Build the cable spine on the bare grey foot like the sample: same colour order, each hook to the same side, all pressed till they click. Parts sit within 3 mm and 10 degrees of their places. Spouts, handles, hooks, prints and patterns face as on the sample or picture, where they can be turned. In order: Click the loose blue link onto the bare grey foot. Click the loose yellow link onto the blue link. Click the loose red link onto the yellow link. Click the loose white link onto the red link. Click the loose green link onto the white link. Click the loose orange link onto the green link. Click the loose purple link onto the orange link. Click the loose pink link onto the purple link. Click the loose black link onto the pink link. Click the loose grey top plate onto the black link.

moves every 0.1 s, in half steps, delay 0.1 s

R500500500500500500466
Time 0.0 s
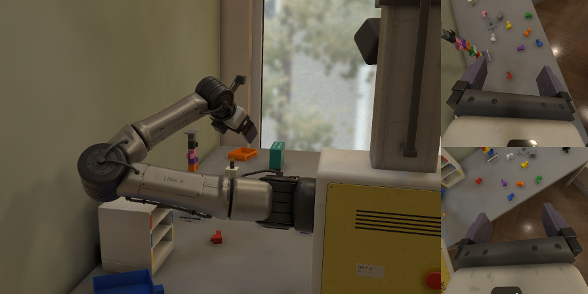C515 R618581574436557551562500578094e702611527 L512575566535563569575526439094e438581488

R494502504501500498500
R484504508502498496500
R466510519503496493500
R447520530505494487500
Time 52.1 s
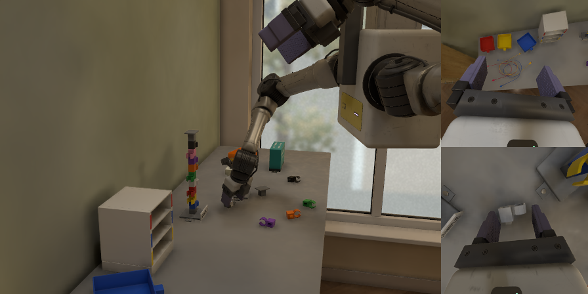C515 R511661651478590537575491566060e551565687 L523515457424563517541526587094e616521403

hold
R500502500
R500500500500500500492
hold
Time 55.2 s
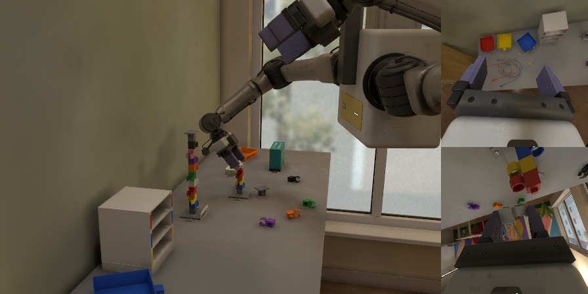C515 R518628671566574483534491594047e555549693 L523515457424563517541526587094e616521403

R510492540479494466500
R508496540480492468500
R507504535483492472500
R507510526484492474500
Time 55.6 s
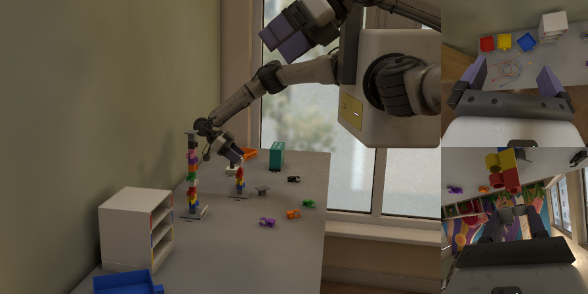C515 R520627679580556478529497596047e548554688 L523515457424563517541526587094e616521403

R505516515489494480500
R501516507493496486500
R501512503
hold
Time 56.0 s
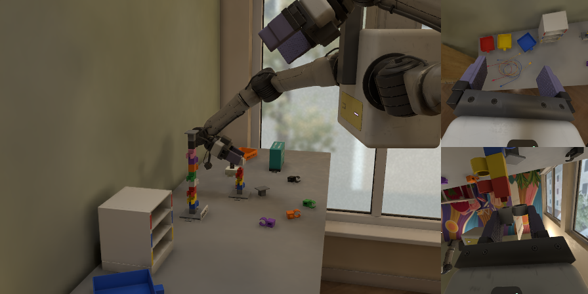C515 R521630681588542477525501597047e544560683 L523515457424563517541526587094e616521403

R499502502500500500500
hold
hold
R501500498
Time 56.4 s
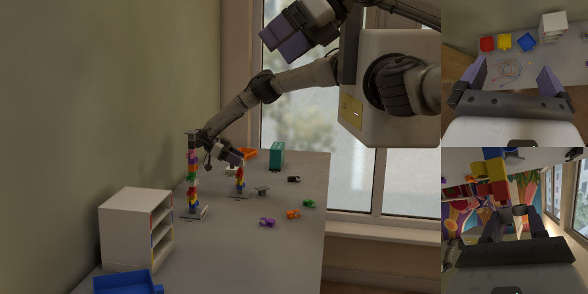C515 R521630682588542477525501597047e543560683 L523515457424563517541526587094e616521403

hold
hold
hold
R500504500
R498506499
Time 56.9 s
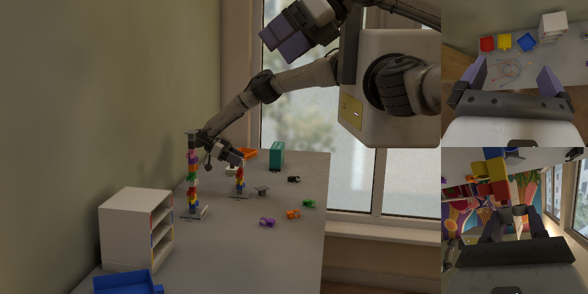C515 R521631682588542477525501597047e544560683 L523515457424563517541526587094e616521403

R498508499
R498510499
R499512502
R499512502
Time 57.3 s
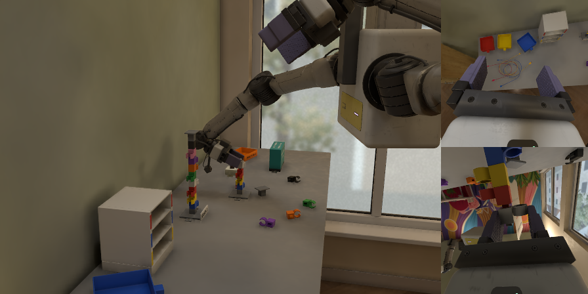C515 R520633682588542477525501597047e543562682 L523515457424563517541526587094e616521403

hold
hold
hold
R504516495503500503500
R509530493505500509500e501500503
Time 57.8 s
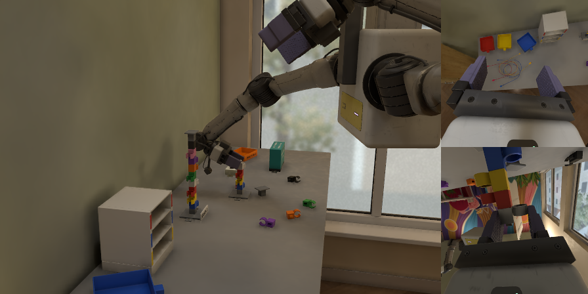C515 R520633682588542477525501597047e542562681 L523515457424563517541526587094e616521403

R509532493
R509530493506500507500
R506516496504500501500
R501502498499500497500
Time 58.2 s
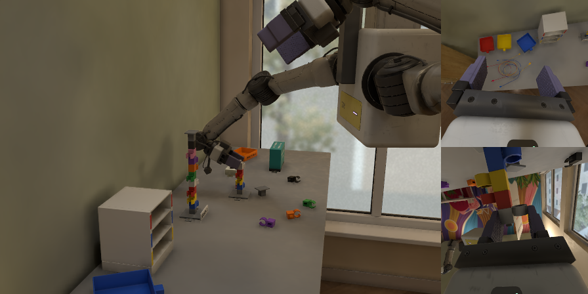C515 R520634682587543477525500597047e542562681 L523515457424563517541526587094e616520403

R500498500
hold
hold
hold
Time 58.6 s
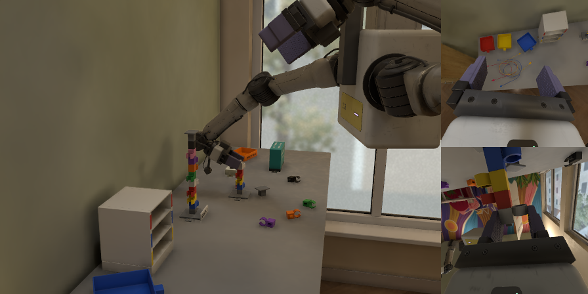C515 R520634682587543477525500597047e542562681 L523515457424563517541526587094e616521403

hold
R498498499500500500500
hold
hold
R497498501498500499513
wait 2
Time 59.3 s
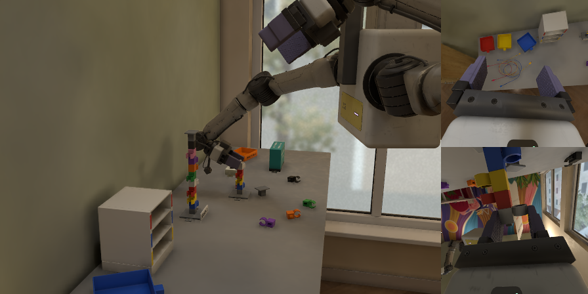C515 R520634682587543478525500597047e542561681 L523515457424563517541526587094e616521403

R498498499500500500500
hold
hold
R502500501
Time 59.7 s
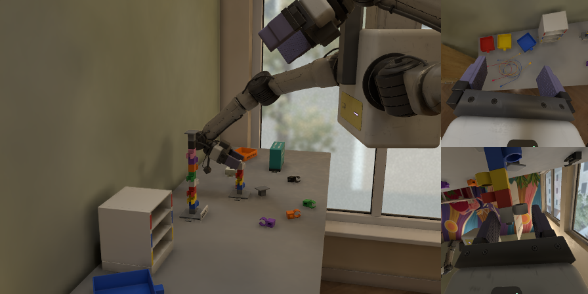C515 R520633682587543478525500597060e542561681 L523515457424563517541526587094e616521403

R499492502
R495484502501498503500
R490472504501496507500
R488464504503494510500
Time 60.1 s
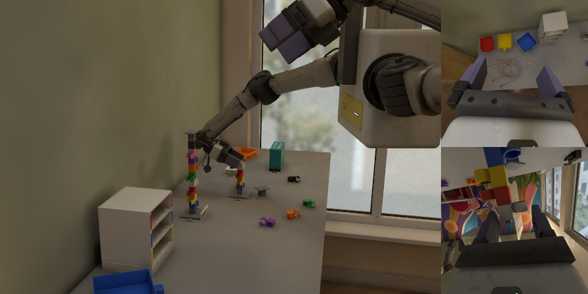C515 R519631682587544479524500597060e543558683 L523515457424563517541526587094e616521403

R490464503502492516500
R496474500502488522500
R503484499504484527500
R508492497504482532500
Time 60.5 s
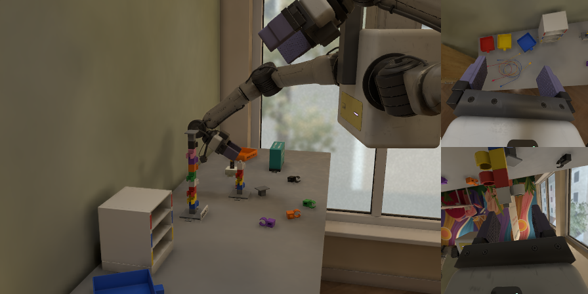C515 R518624682580559488515501599060e548551689 L523515457424563517541526587094e616521403

R512496496502482533500
R516498493499482534500
R519500490499482534500
R520500489499482534500
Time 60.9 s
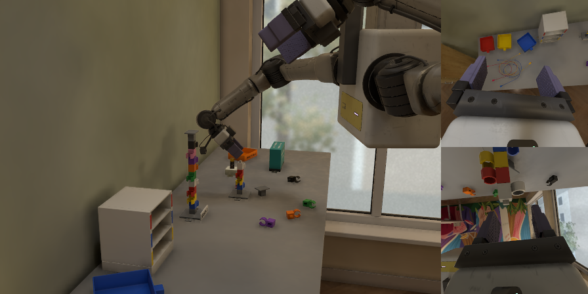C515 R521623681563577498500502600060e560545696 L523515457424563517541526587094e616521403

R524502488497482533500
R525502486495482535500
R530504484493482534500
R533506483493482534500
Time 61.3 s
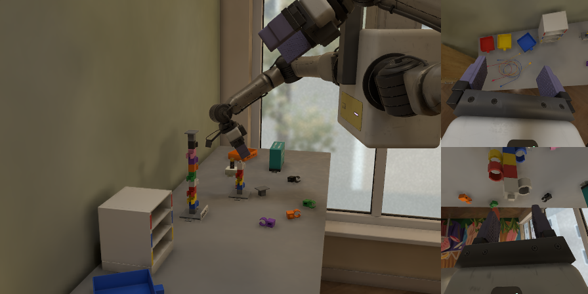C515 R525624678545589503488503599060e574542701 L523515457424563517541526587094e616521403

R536508480491482533500
R537510478489484532500
R539512477488484534500
R542514476487482533500
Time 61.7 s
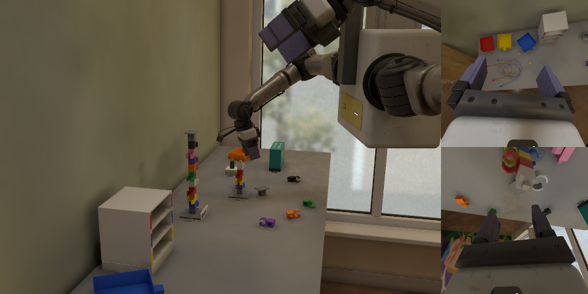C515 R534626673518598500473505596060e590541704 L523515457424563517541526587094e616521403

R546514476487482532500
R547516474485482531500
R550518473484482530500e578490494
R553522470484482530500e577492492
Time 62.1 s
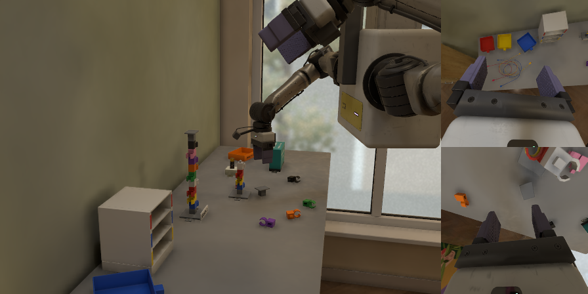C515 R543629668497600492460506591060e606538704 L523515457424563517541526587094e616521403

R556524467481482531500
R558524467479482530500
R560528468480482529500e540482490
R562530464480482529500e521480496
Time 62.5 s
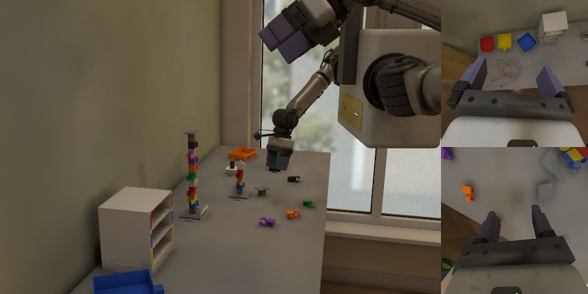C515 R555634662478595477447508584060e619535703 L523515457424563517541526587094e616521403

R564532463478484528500e510488497
R566534464476484527500e500500500
R568538465475482524500e485512505
R568540465476482523500e458518509
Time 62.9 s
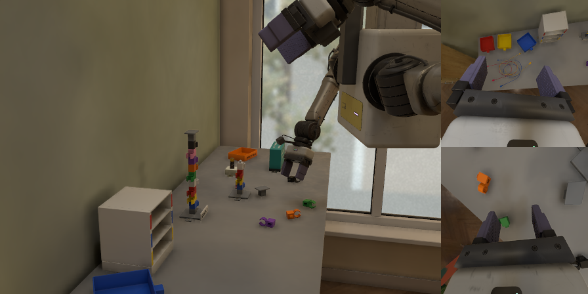C515 R569641654463583459435508575060e619535702 L523515457424563517541526587094e616521403

R558536469479486520500e430524513
R542530480485490516500e422528512
R524520488490494509500
R512510492494496504500
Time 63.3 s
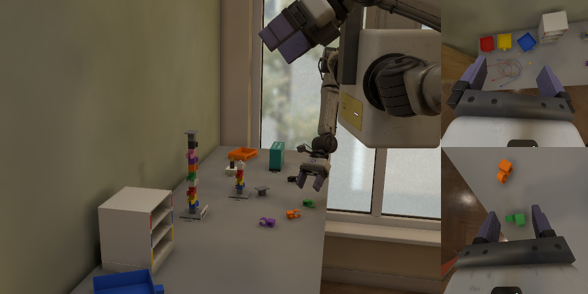C515 R580648649458572444426509567060e606540704 L523515457424563517541526587094e616521403

hold
hold
hold
R500500500
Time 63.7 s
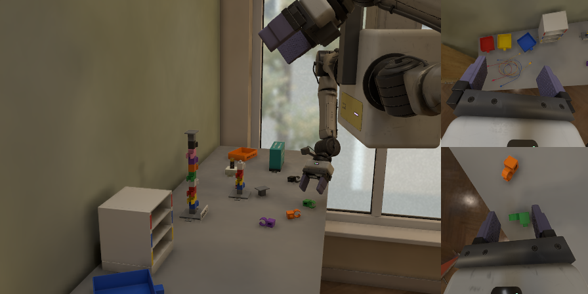C515 R581649648458570443426509566060e605541704 L523515457424563517541526587094e616521403

hold
R500506500
R497512501
R497524501
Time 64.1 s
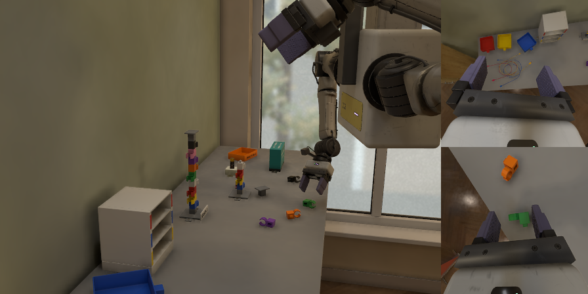C515 R581650648458570443426509566060e603542705 L523515457424563517541526587094e616521403

R500534500
R501538498e457536496
R500538500502500501492e470538494
R502530501e483528495
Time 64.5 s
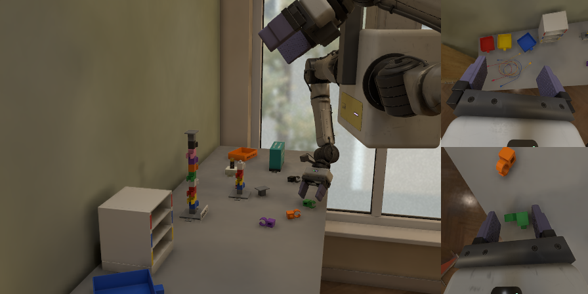C515 R581659648458570443426509566060e595549704 L523515457424563517541526587094e616521403

R500516500500500500500e493516497
R500508500
hold
R500500500500500500492
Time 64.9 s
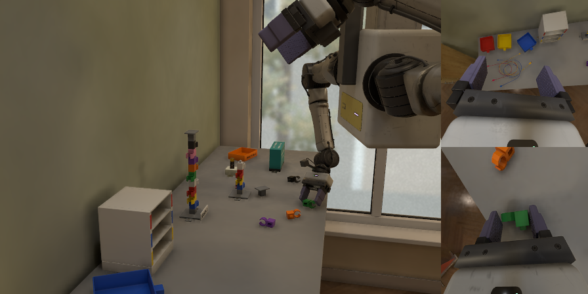C515 R581660648458570443426509566052e593552703 L523515457424563517541526587094e616521403

hold
R500498500500500500492
hold
hold
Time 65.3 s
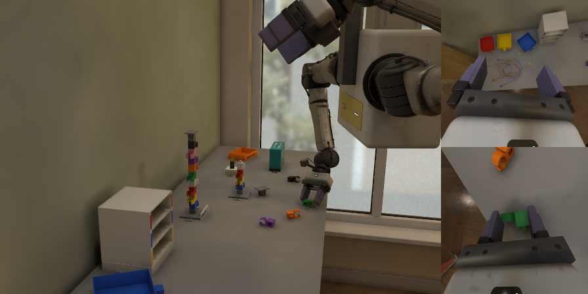C515 R581660648458570443426509566047e593552703 L523515457424563517541526587094e616521403

hold
R500494500500502500500
R499484502503502499500
R499472502504504495500
R499464504507508494500
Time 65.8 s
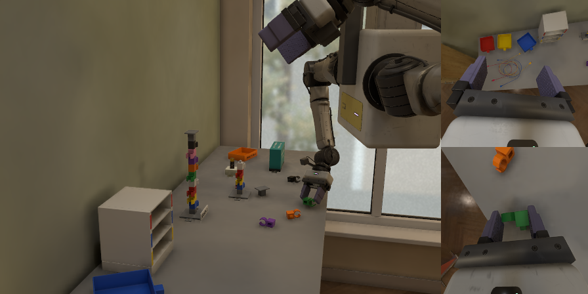C515 R581656648458572446427509568047e597548704 L523515457424563517541526587094e616521403

R498466506512512492500
R498474506515516489500
R494482504517520485500
R493488506516520481500
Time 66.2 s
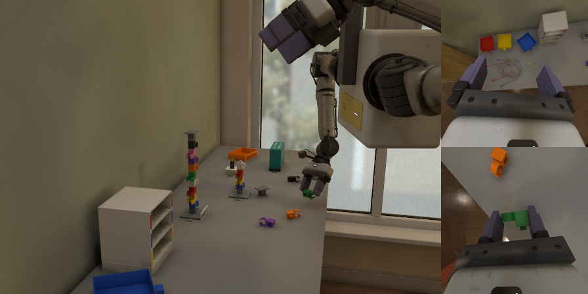C515 R580651649458580458436507576047e603540705 L523515457424563517541526587094e616521403

R493490508514520480500
R492488510514520480500
R489486511515520478500
R487482512513520477500
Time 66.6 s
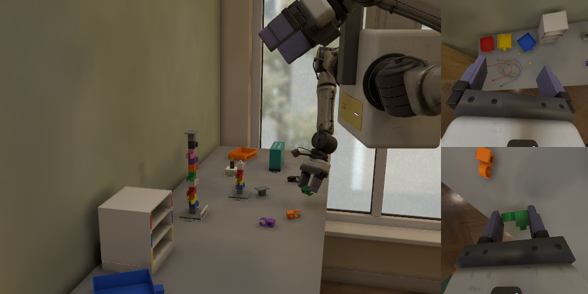C515 R578648651466590472449507586047e605537705 L523515457424563517541526587094e616521403

R484482513512520477500
R481480514512520475500
R477476514511520472500
R472472517510520470500
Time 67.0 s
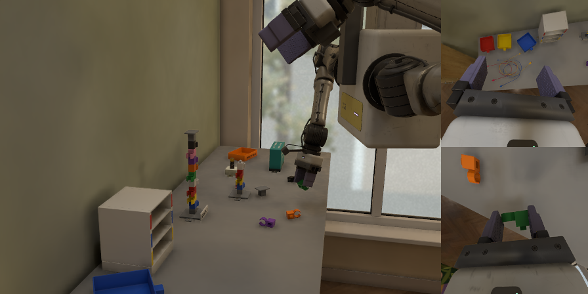C515 R574644654480597485464507593047e605533705 L523515457424563517541526587094e616521403

R468472520508520469500
R464470520509520467500
R460468520509520467500
R453468520506520468500
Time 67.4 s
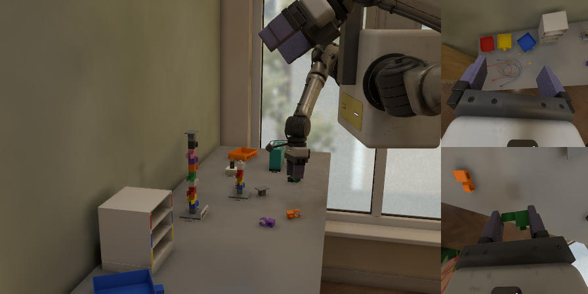C515 R565636659505600493481508598047e603533705 L523515457424563517541526587094e616521403

R449468520504518467500
R444468523504518467500
R438466525504518467500
R433468527505518465500
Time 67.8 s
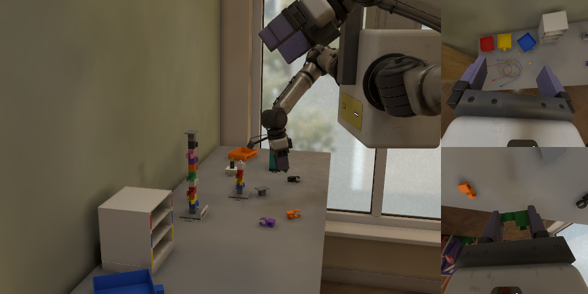C515 R554630663525597494494507600047e597538705 L523515457424563517541526587094e616521403

R429468527503518465500
R422472529503518467500
R417476529503518467500
R413482530503518467500
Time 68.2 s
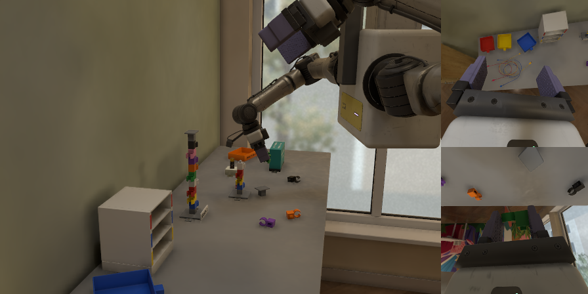C515 R535623670550586490511505599047e584549703 L523515457424563517541526587094e616521403

R411490529500516468500
R420502528501514470500
R435512521502512475500
R460518514501510481500
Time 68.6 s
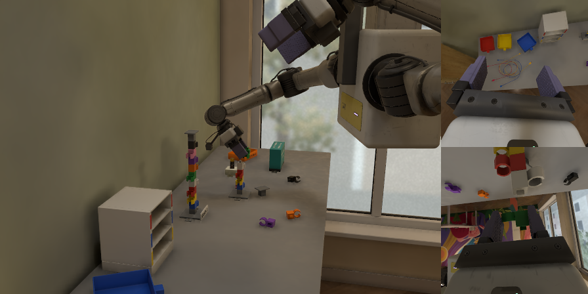C515 R520623675564575484522502598047e566560696 L523515457424563517541526587094e616521403

R482520508501506487500
R496516505500504494500
R499508502
hold
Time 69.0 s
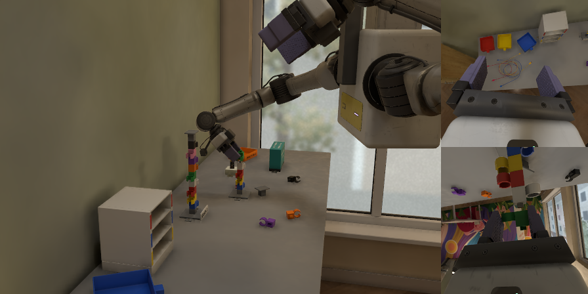C515 R518626676568571481525501597047e562563693 L523515457424563517541526587094e616521403

R500502500
hold
R500502500501500498500
R500500500
hold
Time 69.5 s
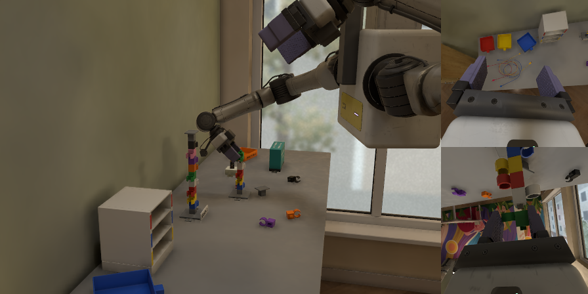C515 R518626676568571482525501597047e562563693 L523515457424563517541526587094e616521403

hold
hold
R500502500
R500506500502500501500
R500510500
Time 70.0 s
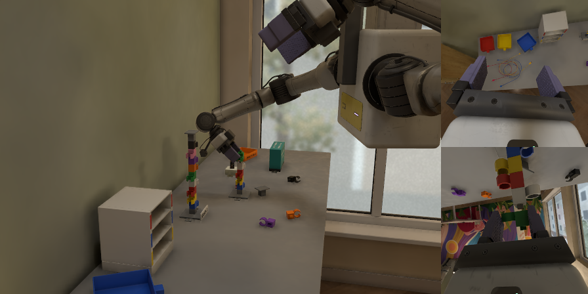C515 R518627676568571482525500597047e562564693 L523515457424563517541526587094e616521403

R500512500
R498512499
R498510499
hold
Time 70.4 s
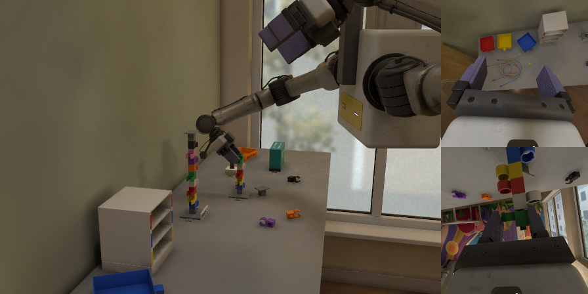C515 R518629676568571482525500597047e561565692 L523515457424563517541526587094e616521403

hold
hold
R506518496498500506500
R510532491498500510500
R511534489
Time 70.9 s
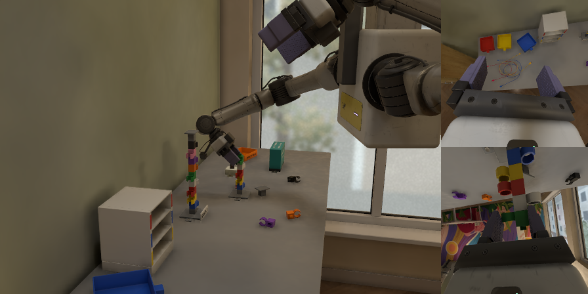C515 R517629676567572482525501597047e562565692 L522515458424563517541526587094e616521403

R510530491
R506516496499500502500
R502500501499500497500
R502496501
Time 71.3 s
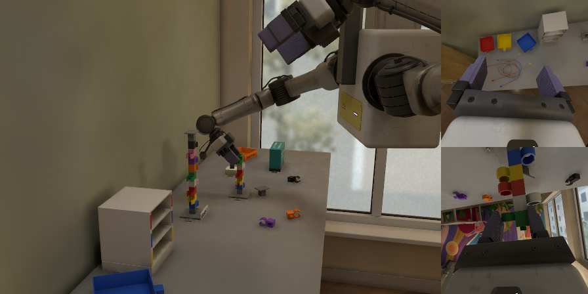C515 R517629676567572482525500597047e561565692 L523515457424563517541526587094e616521403

R502496501501500498500
hold
hold
R499496502500500496513
hold
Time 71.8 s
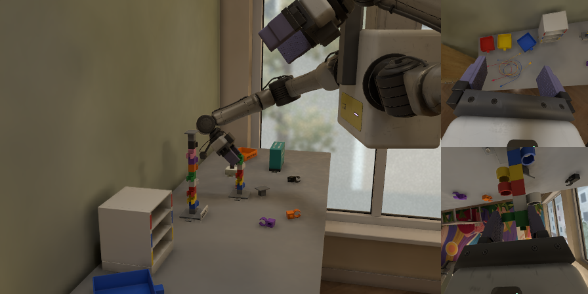C515 R517629676567572482525501597047e561565692 L523515457424563517541526587094e616521403

hold
hold
hold
hold
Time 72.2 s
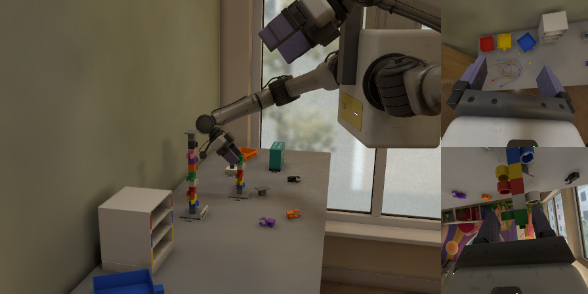C515 R517629676568571482525500597060e561565692 L523515457424563517541526587094e616521403

R500496500
R497490501502502501500
R493478501501504503500
R491466501502508505500
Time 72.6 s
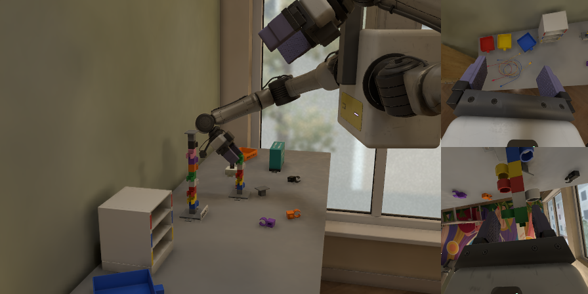C515 R517626676568571482526500596060e561564693 L523515457424563517541526587094e616521403

R490462498505512509500
R491468496508516512500
R495480491511522515500
R499492487514526519500
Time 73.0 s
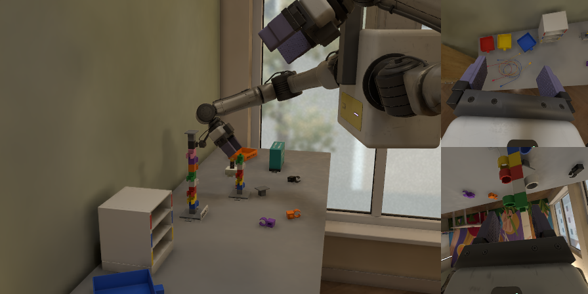C515 R515620675557579478540496591060e565560696 L523515457424563517541526587094e616521403

R505498483519526518500
R507500477520526519500
R510502474522526520500
R513502473523524518500
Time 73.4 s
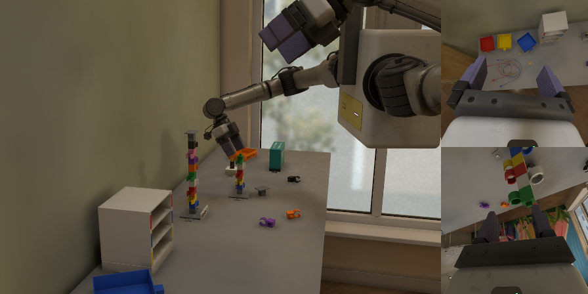C515 R516620671543588481556490582060e572556699 L523515457424563517541526587094e616521403

R516502470525524519500
R520504465527522519500
R526504463527522517500
R529504460527520517500
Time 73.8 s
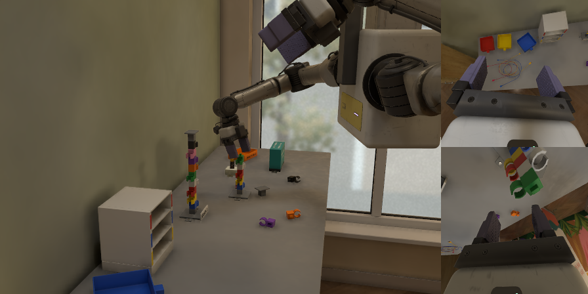C515 R521620664528596494570484569060e578552701 L523515457424563517541526587094e616521403

R532506457527520517500
R538510455527520517500
R540512454529520518500
R543514451529520518500e489514496
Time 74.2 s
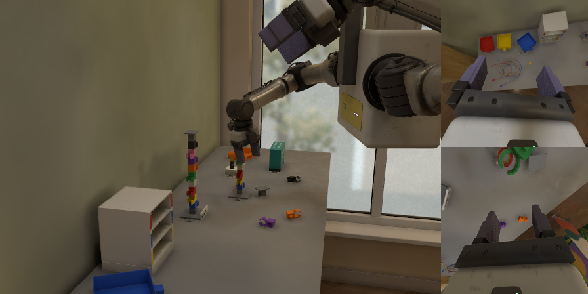C515 R528622654515598511582481554060e579553701 L523515457424563517541526587094e616521403

R548518446530518516500
R550520445530518516500
R555524442530520516500
R560530442528520516500
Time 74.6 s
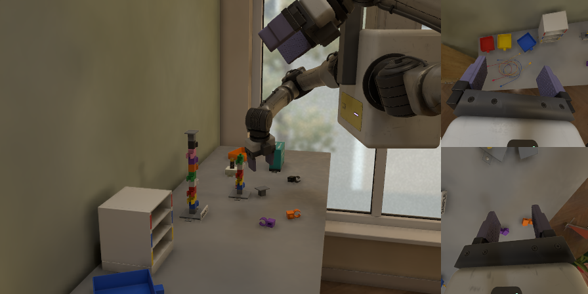C515 R541627641505594534591482536060e574562698 L523515457424563517541526587094e616521403

R562538443528520516500
R565544444531520515500
R562550447527520513500e454584438
R554552457523516512500e427546441
